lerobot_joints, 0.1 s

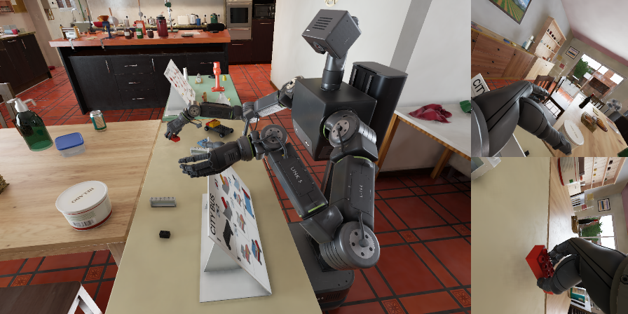R joints 40 40 -21 70 46 -51 -52, 672 -415 809, 38 -44 -82, 75 66 0, 27, tips 13 20 105, 20 59 106, 5 59 105, -8 34 48, -18 34 43. L joints 35 58 -19 142 18 -79 137, 516 233 1095, 81 -55 -23, -56 -83 1, 81, tips 13 10 103, 18 -89 104, 3 -89 105, -11 -90 102, -24 -88 86. Torso joints 636. Base. Camera 477 762 1425, -10 -83 -55, -99 13 -1
{"right_j1.pos": 39.5, "right_j2.pos": 39.9, "right_j3.pos": -20.6, "right_j4.pos": 69.8, "right_j5.pos": 46.1, "right_j6.pos": -51.4, "right_j7.pos": -51.7, "right_grip.pos": 33, "right_thumb_x.pos": 13.0, "right_thumb_y.pos": 19.5, "right_thumb_z.pos": 104.6, "right_index_x.pos": 19.8, "right_index_y.pos": 58.5, "right_index_z.pos": 105.7, "right_middle_x.pos": 4.9, "right_middle_y.pos": 59.0, "right_middle_z.pos": 105.2, "right_ring_x.pos": -8.0, "right_ring_y.pos": 34.4, "right_ring_z.pos": 48.2, "right_little_x.pos": -18.0, "right_little_y.pos": 33.6, "right_little_z.pos": 43.5, "left_j1.pos": 34.9, "left_j2.pos": 58.2, "left_j3.pos": -19.5, "left_j4.pos": 142.3, "left_j5.pos": 18.1, "left_j6.pos": -79.4, "left_j7.pos": 136.6, "left_grip.pos": 100, "left_thumb_x.pos": 12.6, "left_thumb_y.pos": 10.3, "left_thumb_z.pos": 103.3, "left_index_x.pos": 17.7, "left_index_y.pos": -89.0, "left_index_z.pos": 104.3, "left_middle_x.pos": 3.3, "left_middle_y.pos": -89.5, "left_middle_z.pos": 105.3, "left_ring_x.pos": -10.6, "left_ring_y.pos": -90.1, "left_ring_z.pos": 102.1, "left_little_x.pos": -23.7, "left_little_y.pos": -87.8, "left_little_z.pos": 85.8, "t1.pos": 636.0, "forward.pos": 0.0, "left.pos": 0.0, "turn_left.pos": 0.0}

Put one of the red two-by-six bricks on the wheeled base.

{"right_j1.pos": 29.1, "right_j2.pos": 49.8, "right_j3.pos": -14.9, "right_j4.pos": 86.4, "right_j5.pos": 49.8, "right_j6.pos": -55.8, "right_j7.pos": -45.6, "right_grip.pos": 14, "right_thumb_x.pos": 15.0, "right_thumb_y.pos": 40.0, "right_thumb_z.pos": 98.1, "right_index_x.pos": 18.8, "right_index_y.pos": 47.7, "right_index_z.pos": 102.7, "right_middle_x.pos": 5.0, "right_middle_y.pos": 48.5, "right_middle_z.pos": 101.7, "right_ring_x.pos": -8.1, "right_ring_y.pos": 34.5, "right_ring_z.pos": 47.9, "right_little_x.pos": -17.8, "right_little_y.pos": 34.0, "right_little_z.pos": 43.2, "left_j1.pos": 34.9, "left_j2.pos": 58.2, "left_j3.pos": -19.5, "left_j4.pos": 142.3, "left_j5.pos": 18.1, "left_j6.pos": -79.5, "left_j7.pos": 136.6, "left_grip.pos": 100, "left_thumb_x.pos": 12.6, "left_thumb_y.pos": 10.3, "left_thumb_z.pos": 103.3, "left_index_x.pos": 17.7, "left_index_y.pos": -89.0, "left_index_z.pos": 104.3, "left_middle_x.pos": 3.3, "left_middle_y.pos": -89.5, "left_middle_z.pos": 105.3, "left_ring_x.pos": -10.6, "left_ring_y.pos": -90.1, "left_ring_z.pos": 102.1, "left_little_x.pos": -23.7, "left_little_y.pos": -87.8, "left_little_z.pos": 85.8, "t1.pos": 636.0, "forward.pos": 0.0, "left.pos": 0.1, "turn_left.pos": 0.0}
